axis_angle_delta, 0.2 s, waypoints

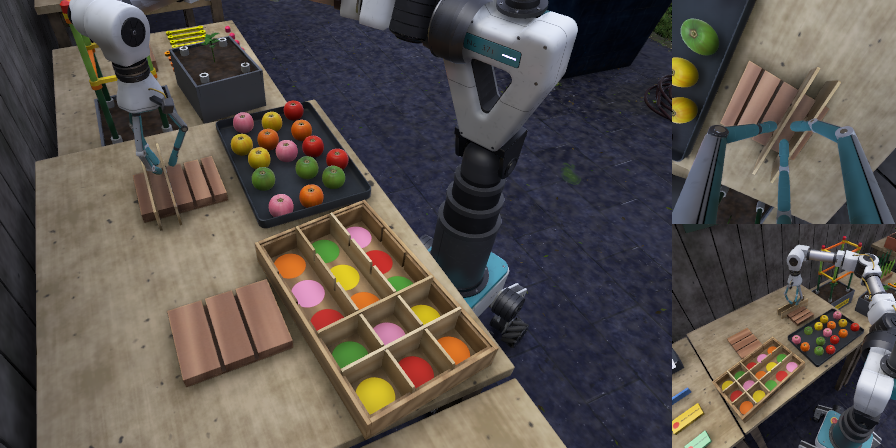R 593 -430 88, 0 0 -100, 93 -36 0, 24, tips 0 -19 199, 15 9 199, -16 9 199. Base. Camera 908 401 736, -50 -50 -71, -71 70 1

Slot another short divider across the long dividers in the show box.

position: 0.0 -0.3 -1.2; gripper: 1.5; thumb: 0.0 0.4 -0.1; index: -0.4 -0.3 -0.1; middle: 0.5 -0.3 -0.1
base: 0.0 0.0 0.0
